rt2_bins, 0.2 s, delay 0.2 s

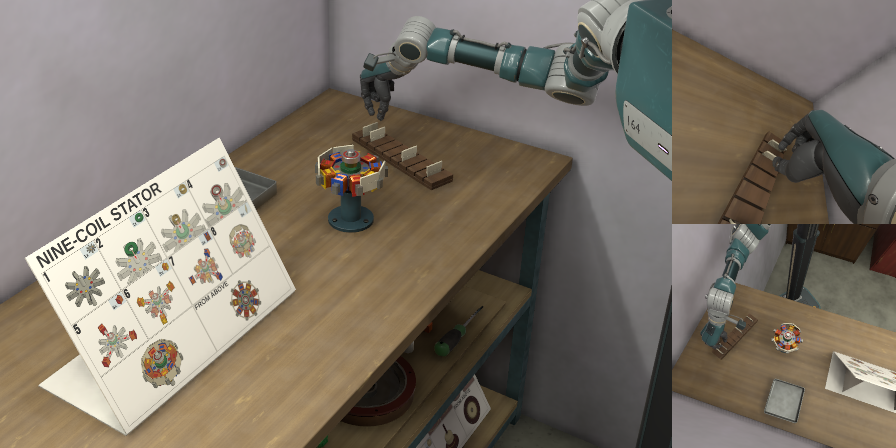R 250 -726 892, 0 1 -100, 34 -94 -1, 4, tips 15 33 124, 16 61 125, 6 43 74, -10 40 66, -22 39 59. Base. Camera 895 1049 1858, -25 -80 -55, -95 30 -1

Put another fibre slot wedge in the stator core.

0 127 128 126 128 128 128 244 128 128 128 128 128 128 128 128 128 128 128 128 128 128 128 128 128 128
